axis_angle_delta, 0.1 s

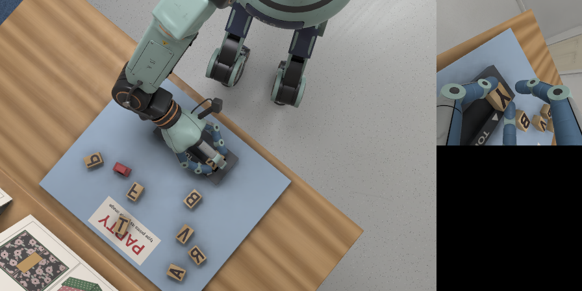R 421 -12 65, 29 74 -61, 92 -4 39, 32, tips 0 -26 147, 15 9 143, -23 14 146. Base. Camera 533 34 1386, -11 -4 -99, -33 95 0

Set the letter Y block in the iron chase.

position: 0.0 0.1 -0.5; gripper: 1.7; thumb: 0.0 0.7 -0.2; index: 0.0 0.0 0.0; middle: 0.6 -0.8 -0.3
